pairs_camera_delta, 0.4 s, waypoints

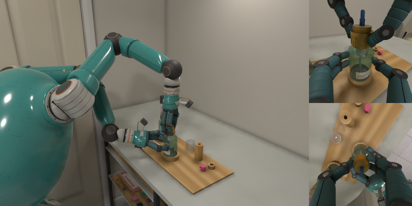R 65 102 901, 1 94 33, -45 30 -84, 28, tips 0 -23 144, 12 21 146, -12 24 146. L 58 161 920, 98 19 11, 4 34 -94, 50, tips 0 34 145, 12 -33 146, -12 -33 146. Camera 533, -1 -94 -33

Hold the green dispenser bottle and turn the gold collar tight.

R: position x=-1 y=+0 z=-1 rotation rx=+0.4 ry=+48.0 rz=+16.9 grip=-14 thumb thumb_x=+0 thumb_y=+13 thumb_z=-4 index index_x=+0 index_y=-9 index_z=-2 middle middle_x=+0 middle_y=-14 middle_z=-3 | L: position x=+0 y=+0 z=+0 rotation rx=+0.0 ry=+0.0 rz=+0.0 grip=-15 thumb thumb_x=+0 thumb_y=-22 thumb_z=-6 index index_x=+0 index_y=+17 index_z=-4 middle middle_x=+0 middle_y=+19 middle_z=-5
